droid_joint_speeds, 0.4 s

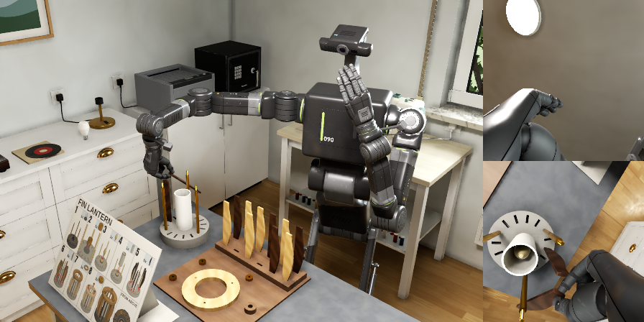R joints 93 78 -90 76 86 -105 26, 330 -553 1069, -70 24 -68, 56 -41 -72, 0, tips 16 39 124, 16 56 125, 7 45 63, -10 43 56, -22 42 51. L joints 28 -2 -18 136 -59 25 -168, 220 38 1453, -58 -62 53, -65 -4 -76, 96, tips 15 12 123, 21 -106 124, 4 -106 125, -13 -107 122, -28 -104 102. Torso joints 382. Base. Camera 1669 294 1885, -83 -35 -44, -39 92 0

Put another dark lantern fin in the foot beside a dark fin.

[-0.01, -0.07, -0.01, -0.09, 0.00, -0.07, -0.02, 1.00, 0.000, 0.000, 0.000, 0.000, 0.000, 0.000, 0.000, 0.000, 0.000, 0.000, 0.000, 0.000, 0.000, 0.000, 0.000, 0.00, 0.00, 0.00, 0.00, 0.00, 0.00, 0.00, 0.00, 0.000, 0.000, 0.000, 0.000, 0.000, 0.000, 0.000, 0.000, 0.000, 0.000, 0.000, 0.000, 0.000, 0.000, 0.000, 0.000, 0.000, 0.000, 0.000]
